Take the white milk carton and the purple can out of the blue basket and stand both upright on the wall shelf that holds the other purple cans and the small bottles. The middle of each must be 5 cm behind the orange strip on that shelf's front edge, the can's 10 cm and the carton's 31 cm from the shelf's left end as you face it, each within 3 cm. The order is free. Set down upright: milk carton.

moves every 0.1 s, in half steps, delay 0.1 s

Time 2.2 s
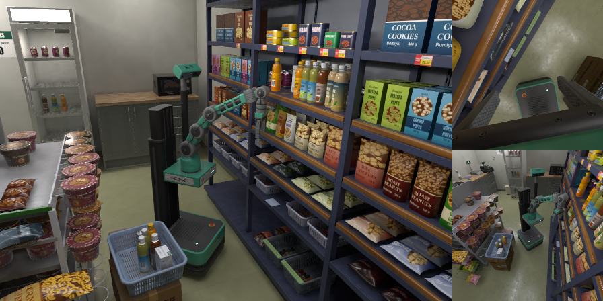C520 R556646716500600500461500408110e479619749

hold
R491506491500504500500
R477518475500508500500
R454534451500514498500
R437546433498520496496
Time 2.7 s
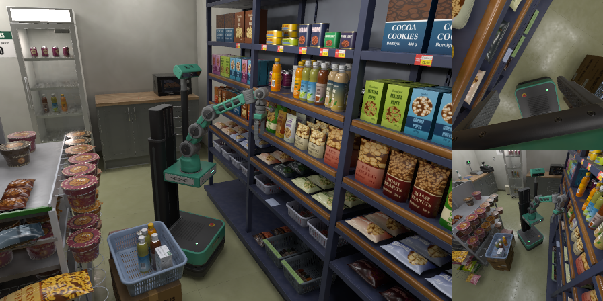C520 R553648713500600500458500409110e477617749

R423556419497526494500
R414564410495530493500
R409570402493532491500
R405570401491532489496
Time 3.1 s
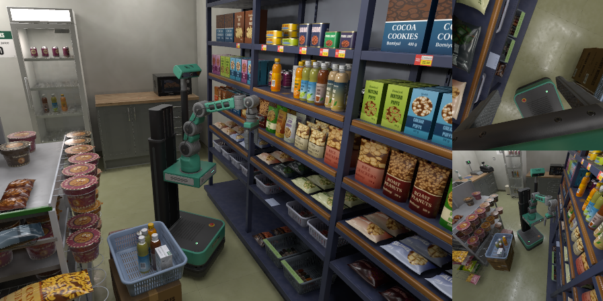C520 R536661696504600497441500419106e460610752

R407570401488532487500
R405570399488532485497
R405572399484532486500
R403570401482534488500
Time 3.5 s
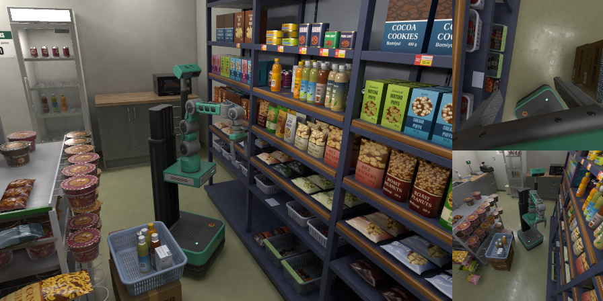C520 R521672680511599490427501431099e451608754

R403570399482532488500
R403570399483530490496
R403570399481524490500
R403568399481520490500
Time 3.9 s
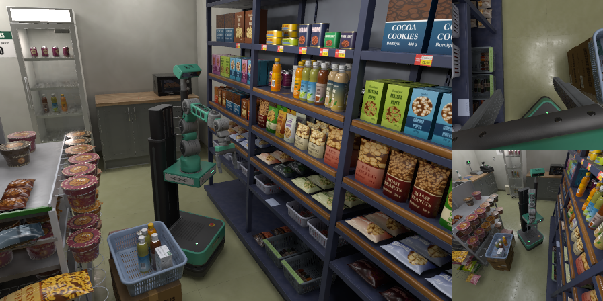C520 R500687660516596476414501449095e445608757

R401568399481514492500
R401568399483510492497
R403568399483504494500
R403568399485502496500
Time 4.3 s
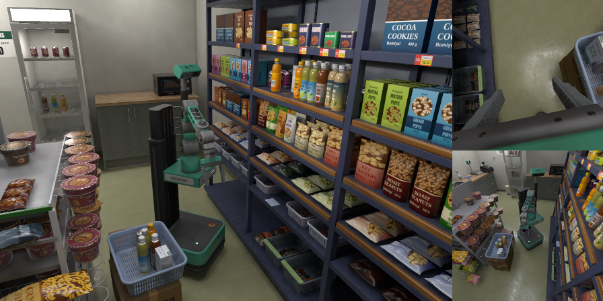C520 R484699644518592466411501455092e443610753

R403568399490498497500
R403568399492496499500
R401570399494494499500
R401570399494494501497
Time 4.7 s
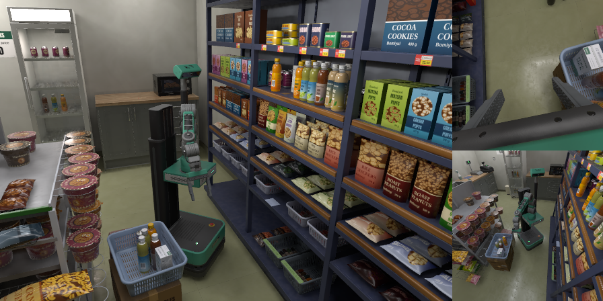C520 R463713624522590461412501453092e440616736

R401570399496492500500
R401570401
R401572401498494502500
R401572401498494502500
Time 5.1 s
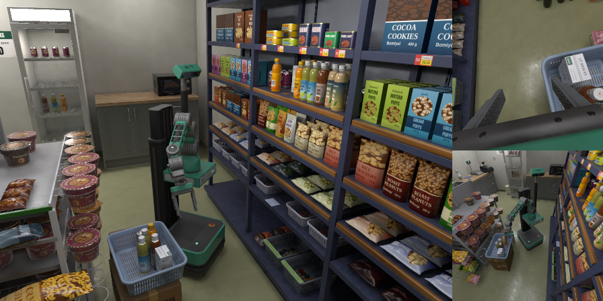C520 R445726607523589461413501450089e433627717

R405570403
R410566408
R421558419498502502500
R435548431498504502500
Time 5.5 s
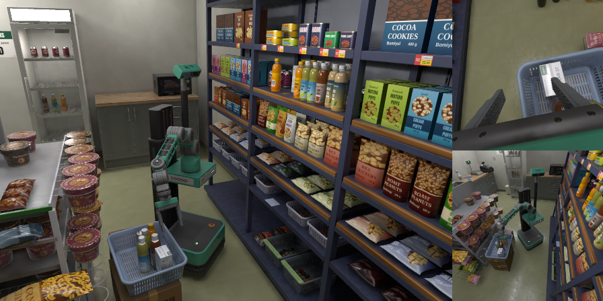C520 R430737593524589462414501448089e425641705

R449540444
R463530458498504500500
R476518473
R488508485
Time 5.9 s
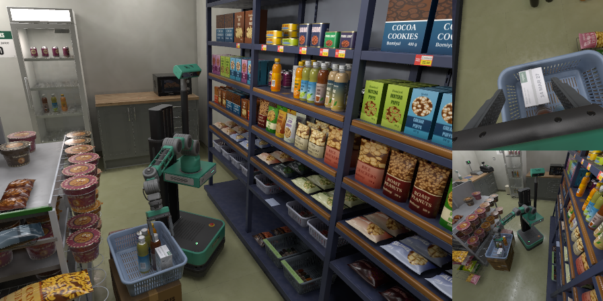C520 R420744583523589461413501451089e419659696

hold
hold
hold
R504516498
R505534493
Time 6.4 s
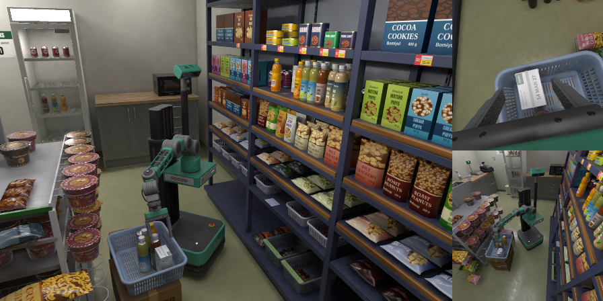C520 R419744582523589461413501451089e419660696

R509556489
R508566485
R508570487
R508566487
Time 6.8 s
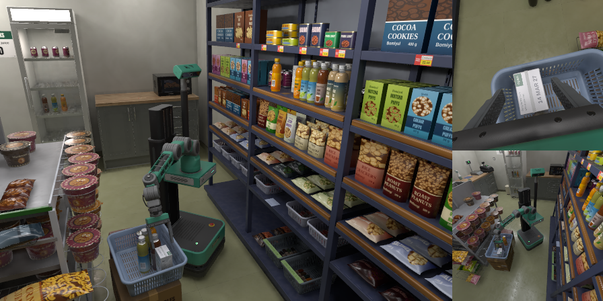C520 R421753581523589461413501451089e419666694

R507558489
R507552489498500500487
R505544491
R503536494
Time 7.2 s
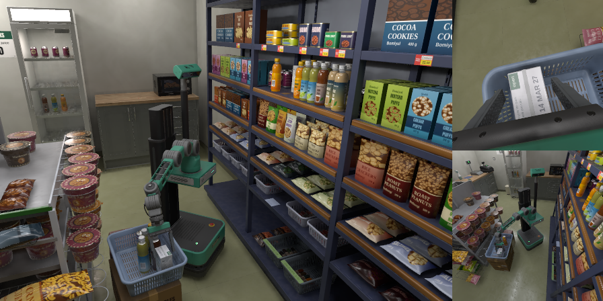C520 R422764579523589461413501451089e420676692

R501528496
R502522498500500500475
R501510496
hold
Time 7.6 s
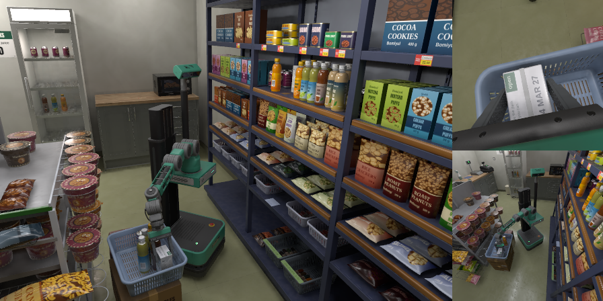C520 R422770578523589461413500451067e420682691

hold
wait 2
R500502500500500500496
R500498500
R500494500
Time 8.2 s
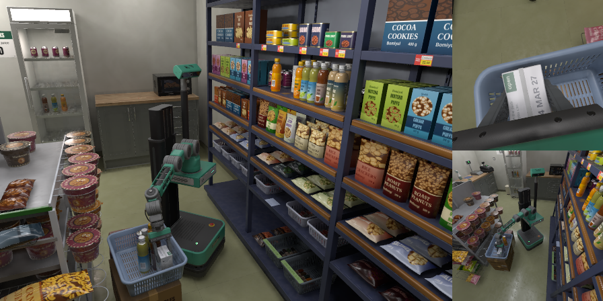C520 R422771577523589461413500451058e420684691

R500484500
R500468500
R500450498
R500430496
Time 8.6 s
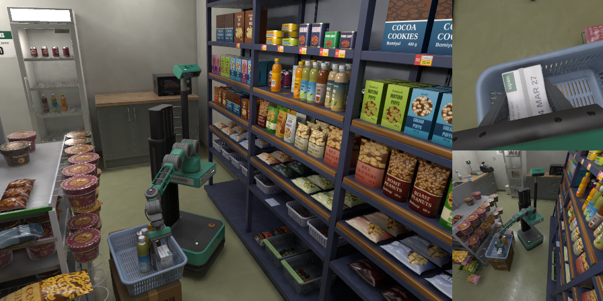C520 R423768578523589461413501451058e420680691

R498430498
R498454502
hold
hold
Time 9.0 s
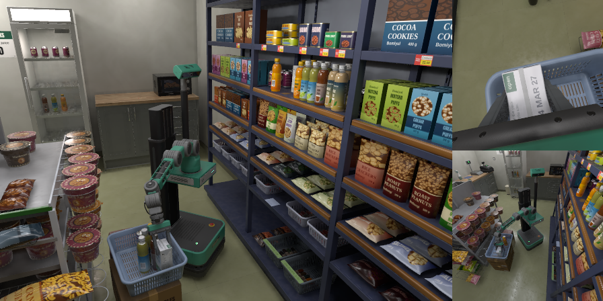C520 R423759577523589461413500451058e420675692

hold
hold
hold
hold
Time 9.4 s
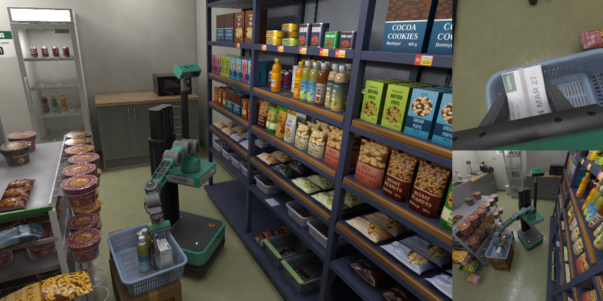C520 R423760577523589461413500451058e420675692

R500490500
hold
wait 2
R498492502500500500506
R498482502e500482502
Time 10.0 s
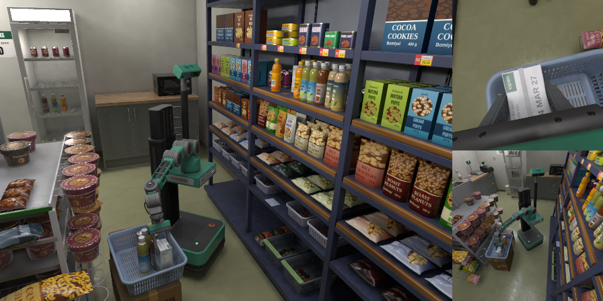C520 R423759577523589461413500451058e420675692

R498466502e500464502
R498446500e502446502
R500438500e502438502
R500436502e502438502
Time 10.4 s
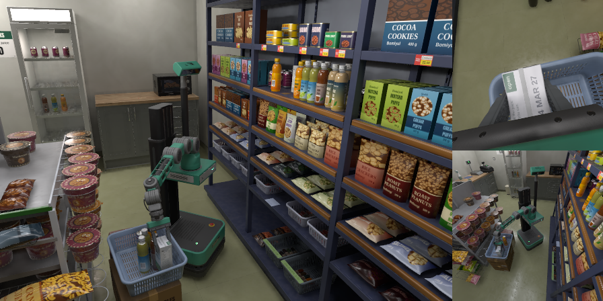C520 R422752577523589461413500451057e420667692

R500440502e502444502
R498454502e500456502
R498474502e502474500
Re502488502
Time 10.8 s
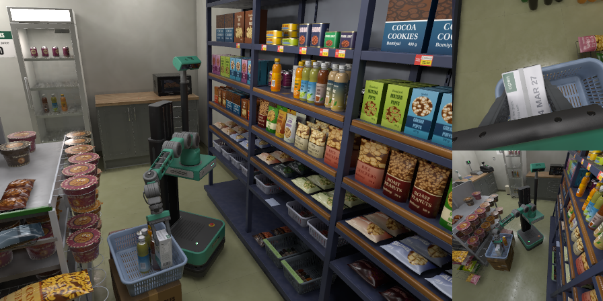C520 R422744577523589461413500451057e420659691

hold
R500490500
hold
hold
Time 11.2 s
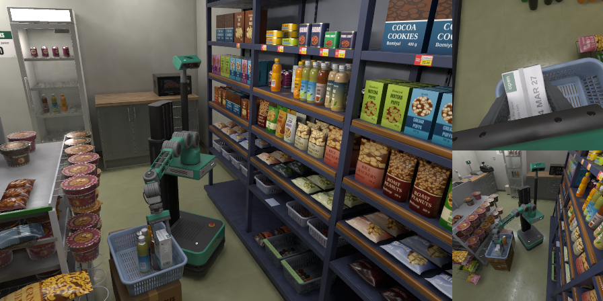C520 R423744577523589461413501451057e420660691

hold
R506470497500504500500
R513442494500508500500
R521400489498512502500
R515376494498512502500
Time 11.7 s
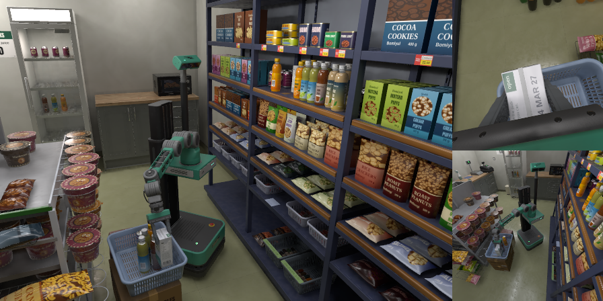C520 R424741576522589460412501453057e421657692

R497360504500510500500
R468356522502508500500
R429376545502506500500
R398406567
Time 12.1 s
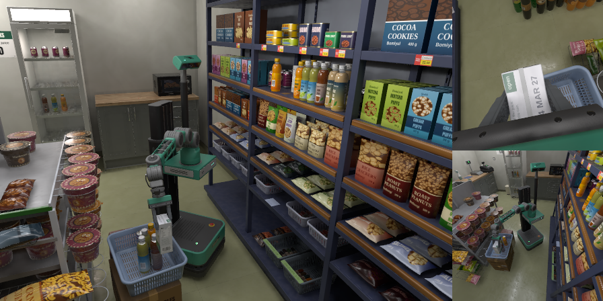C520 R422715577519589458409500460057e421639697

R377442582502504500500
R369462585500504500500
R368482587500506500500
R366496585
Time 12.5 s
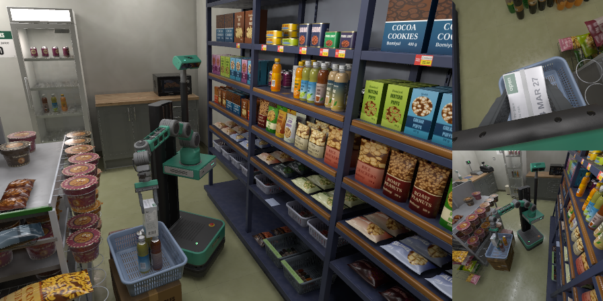C520 R403705590518589458408500462057e415628705

R367516581502506502500
R370538577502506502500
R385570563502506502500
R401598551500504500500
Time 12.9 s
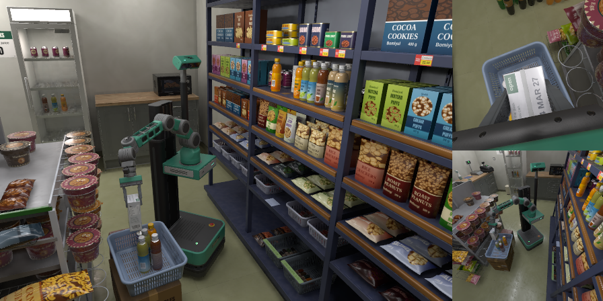C520 R379708605516589457406500465057e406624714

R419618542
R431624541
R446622535
R465618525
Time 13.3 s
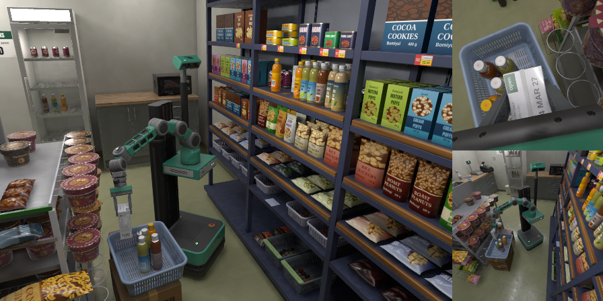C520 R361732615516589457406501466057e394636714

R482610514
R491602509500502502500
R497588506
R502576504
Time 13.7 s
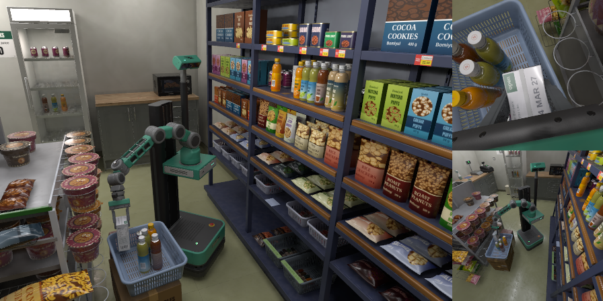C520 R358752618516589457406501467057e391645712

R502562502498502500500
R502552502
R502538502500502500500
R502528502
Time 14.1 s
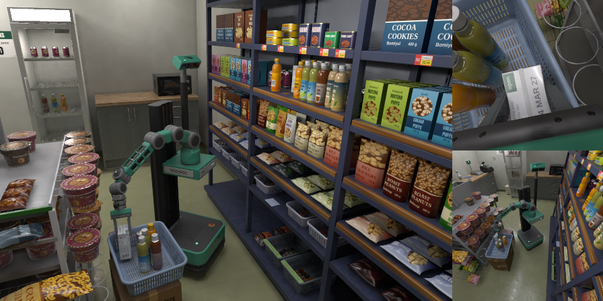C520 R358767618515589457405500468057e390655710

R502512500
R502508500500500500529
R500502502500500500500
hold
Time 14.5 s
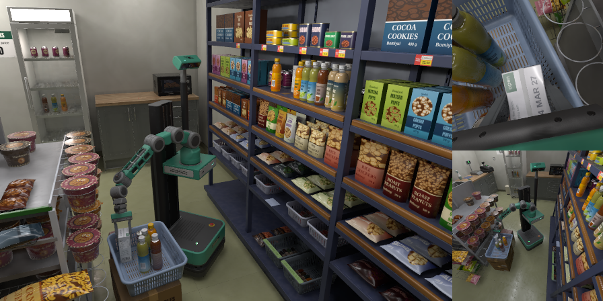C520 R359770618515589457405500468057e390657709

hold
hold
hold
hold
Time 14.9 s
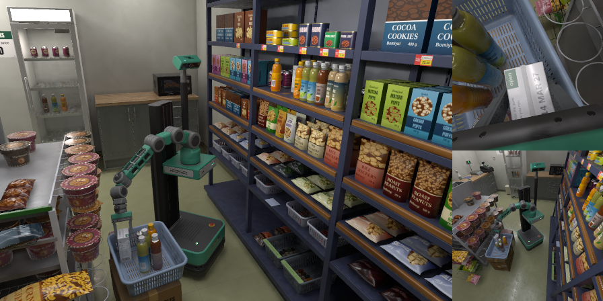C520 R359770618515589457405500468072e390657710

hold
hold
hold
hold
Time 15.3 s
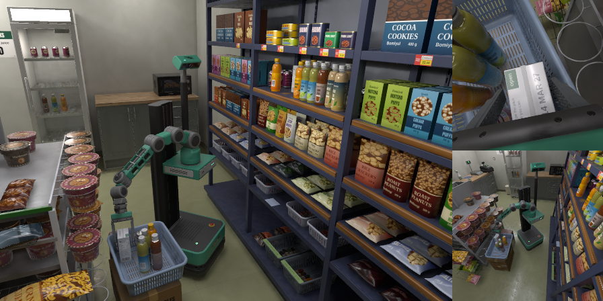C520 R359770618515589457405500468086e390657710

hold
hold
hold
hold
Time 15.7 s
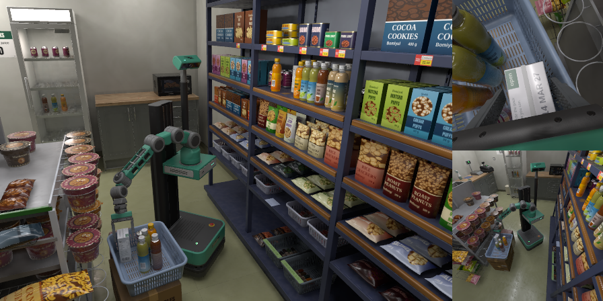C520 R359770618515589457405500468086e390657710

R502502498492500497500
R501502496483500494497
R501502496475500491500
R501500494466500488500
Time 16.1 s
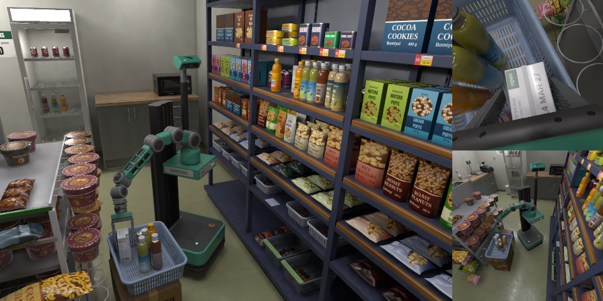C520 R359771618516587453405500468086e389657710

R503502492460500485500
R503502490454500484500
R503502492453500482500
R501500492451500482500
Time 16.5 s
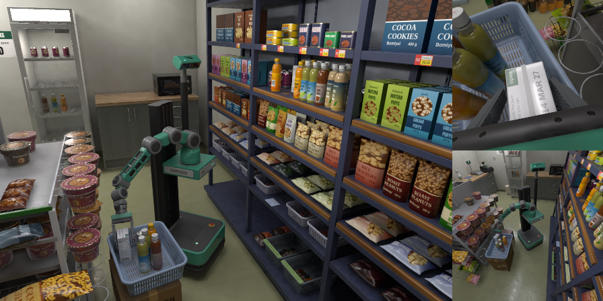C520 R359771616522572434405500468083e384663715

R499500494454500484500
R499500494458500485491
R501498496464500486500
R502500498470500490500
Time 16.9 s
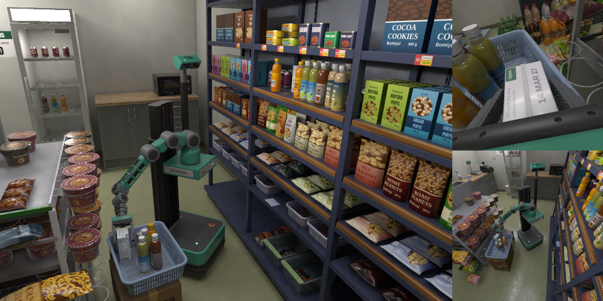C520 R359771614529546416405500468083e379684722

R502500498477500493500
R502500498483500494500
R500500500489500495475
hold
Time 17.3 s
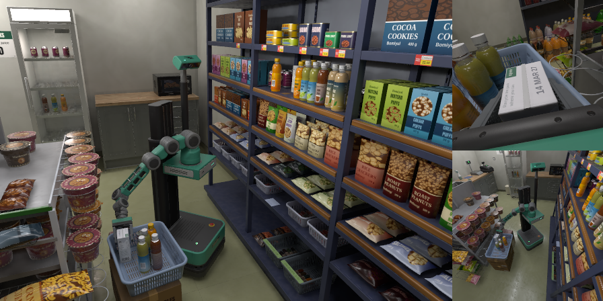C520 R359771614531532411405500468070e379697725

hold
hold
hold
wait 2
R502492500
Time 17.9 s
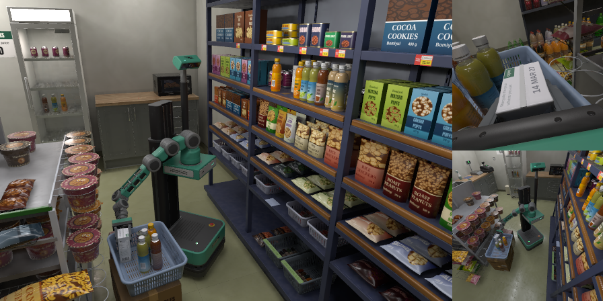C520 R359771614531531410405500468058e379697726

R502484500
R502468500
R500452500
R496432499
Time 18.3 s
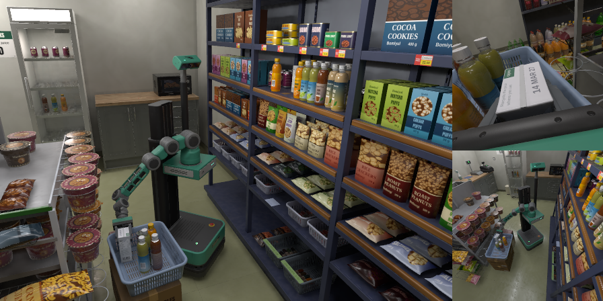C520 R360767614531531410405501468058e378691725

R496420500
R498410500
R500404500
R500414502
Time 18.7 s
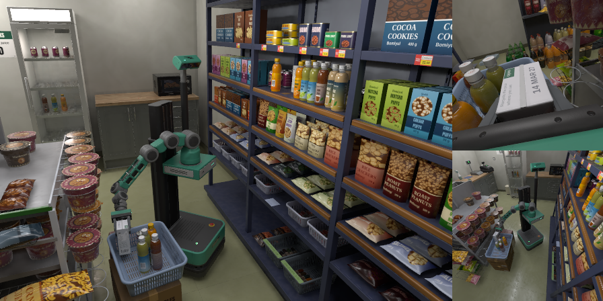C520 R359755614530531410405500468058e377679724

R500428502
R500456502
R500476500
hold
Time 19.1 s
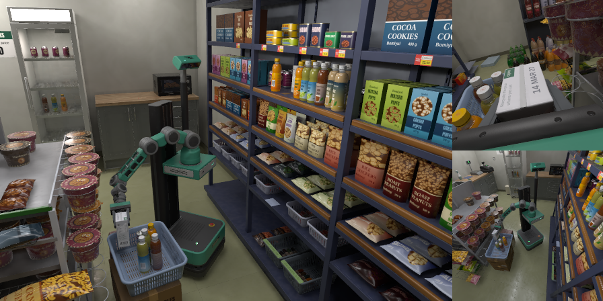C520 R359743614531531410405500468058e377667724

hold
hold
R500492502
R500484502e500484500
R500468502e500470500
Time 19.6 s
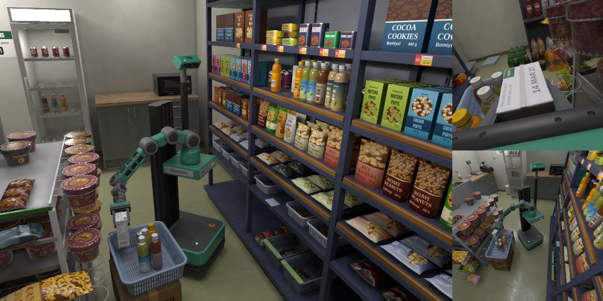C520 R359743614531531410405501468058e377666724

R498454500e502456502
R498444500e502448502
R500440500e502444502
R500442502e502444502
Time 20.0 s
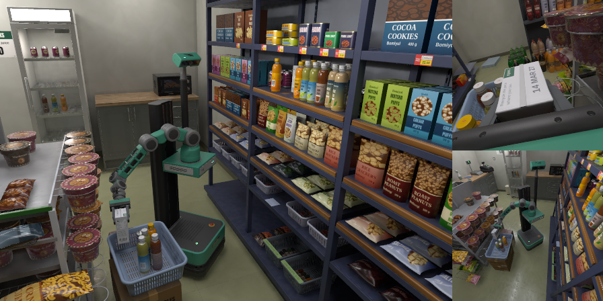C520 R359735614531531410405500468058e377657724

R500448502e500448502
R500450502e500450502
R500450502e500452500
R500454502e500454500
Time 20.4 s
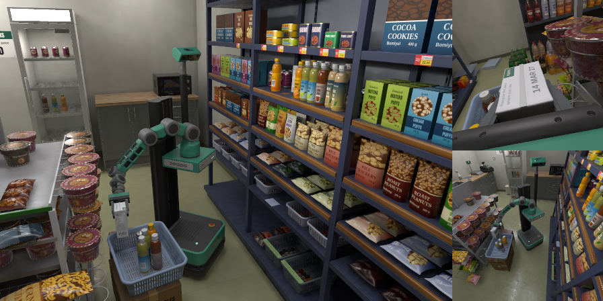C520 R359727614531531410405500468058e377650724

R500454502e500454500
R498452500e500454502
R500454502e500456500
R500456502e500456500
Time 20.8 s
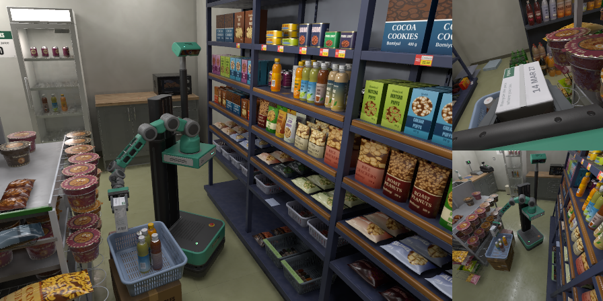C520 R359718614531531410405500468058e377640724

R500456502e500456502
R500456500e500458500
R500456502e500458500
R500458502e500458500
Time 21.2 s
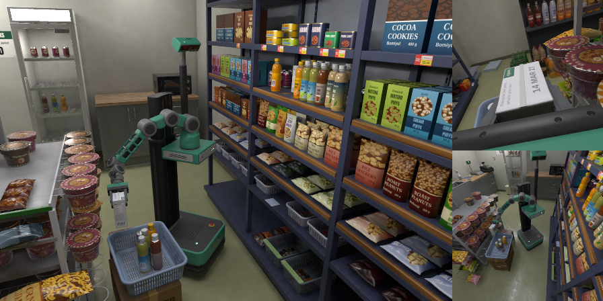C520 R359711614531531410405500468058e377633724

R500464502e500464500
R500476502
R500490502
Re500496500
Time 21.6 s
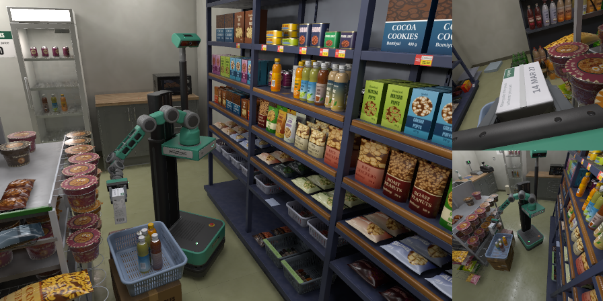C520 R359706614531531410405500468058e377629724

hold
Re500494500
hold
R506488503
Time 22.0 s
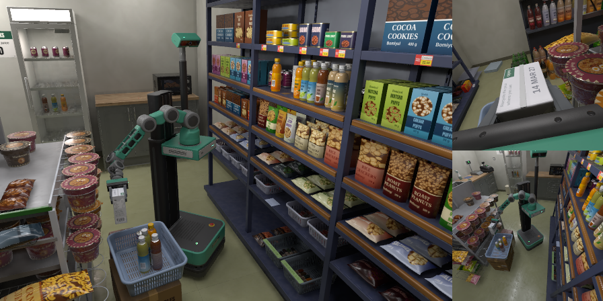C520 R359706614531531410405501468058e377629724

R523474507
R548452512500494500500
R574430515500488500500
R596414514500482500500
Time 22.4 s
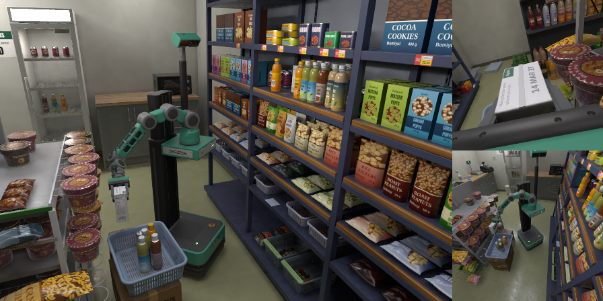C520 R363703615531531410406500467058e378623724

R616398510500478500500
R632388506500476500500
R637380501500474500500
R639378501500474500500
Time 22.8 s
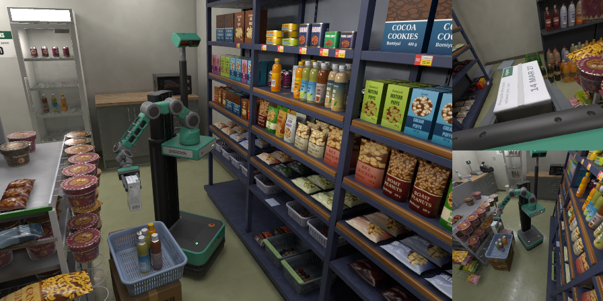C520 R386683616543531415411500455058e389600724

R637378499500474500500
R635380501500476498500
R635380501500476498500
R636380505500476500500
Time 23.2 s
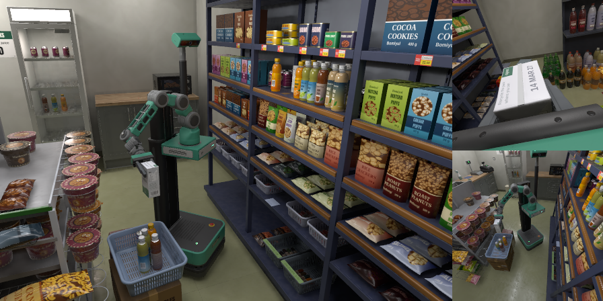C520 R411662615555531423419500442058e402585725

R638380509498474500500
R636380511498476500500
R635384517500476498500
R634382522500476500500
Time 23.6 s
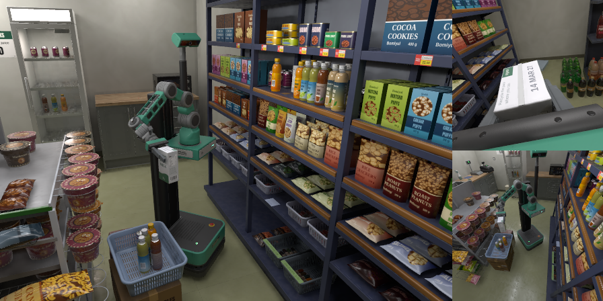C520 R437641616566531432428500430058e415573730

R634384528500476500500
R635384532500476500500
R634386540500476498500
R633388548500476498500
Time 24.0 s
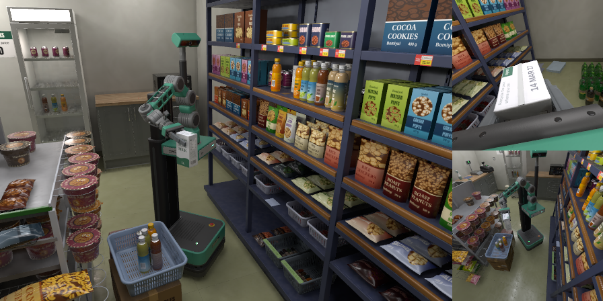C520 R459622620575531441438500422058e423568734

R630392556498476500500
R629394565498476500500
R628398573500478500500
R625402583500478500500
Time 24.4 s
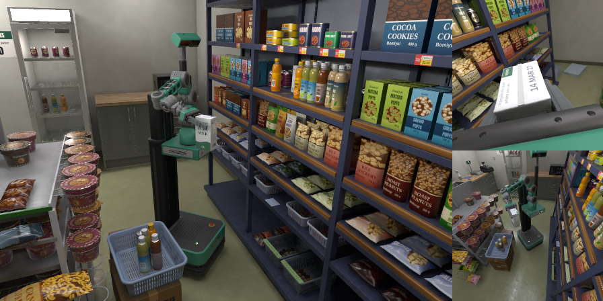C520 R487601630583531454452500412058e433561743

R622406592500478500500
R617412598500478498500
R616414604500478498500
R613418611500478498500
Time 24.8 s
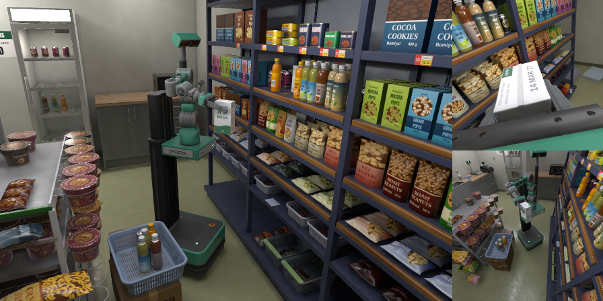C520 R511584647589531466464500407058e438558752

R611420615500478500500
R608426620500478500500
R604430624500478500500
R603432630500478498500
